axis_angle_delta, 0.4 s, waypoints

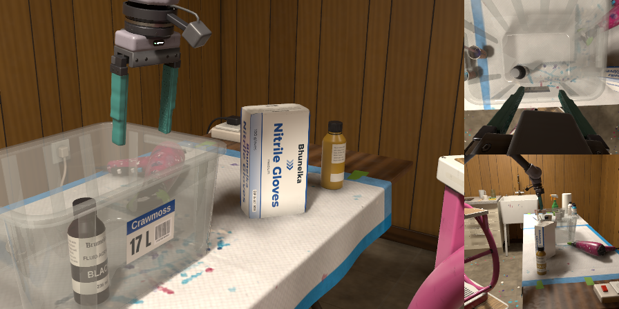R 549 508 246, 13 10 -99, 61 -79 0, 72. Camera -198 526 442, 94 -18 -30, -19 -98 0

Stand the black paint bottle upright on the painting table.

position: -3.8 6.3 -4.0; rotation: 0.26 -0.27 0.93 7.9
